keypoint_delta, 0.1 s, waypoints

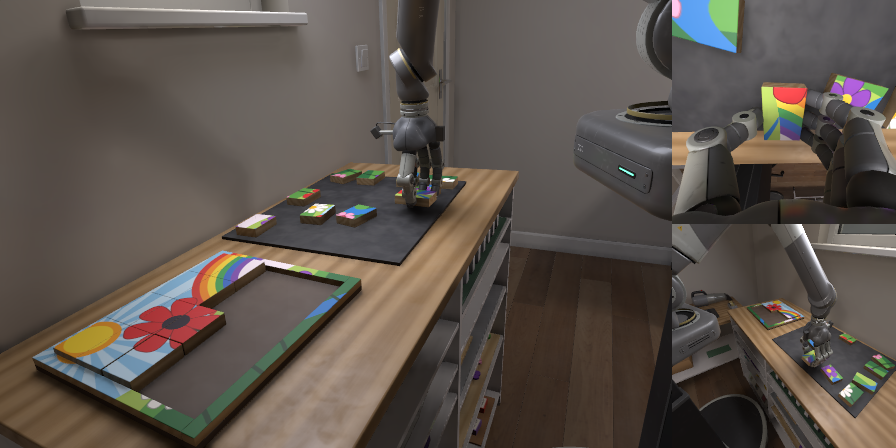R 161 329 1016, 2 100 3, 50 -4 87, 48, tips 0 -38 176, 30 33 178, 0 34 178, -30 34 178. Base. Camera 385, -3 36 93, 100 8 0

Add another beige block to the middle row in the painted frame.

R487476485506498511492500486t500525493i500488497m500487497r500487497 B500500499
